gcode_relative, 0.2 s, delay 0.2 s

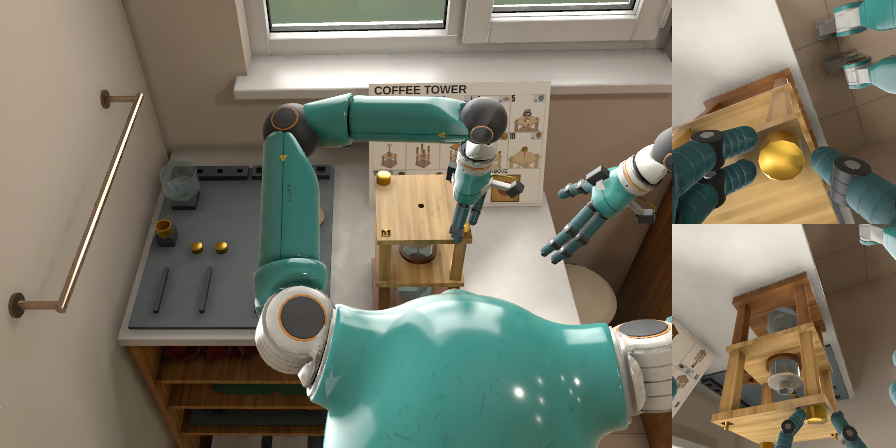R 328 -171 1133, 14 53 -84, -97 24 0, 126, tips 0 -75 146, 12 74 147, -12 74 147. L 330 -10 1107, 0 2 -100, -95 33 1, 33, tips 0 25 145, 12 -24 146, -12 -24 147. Base. Camera -471 95 1971, 67 10 -74, 11 -99 -4

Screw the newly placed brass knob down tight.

T2 G91 G1 X0.9 Y-0.4 Z-0.2 A0.1 B0.0 C25.8 S32.9
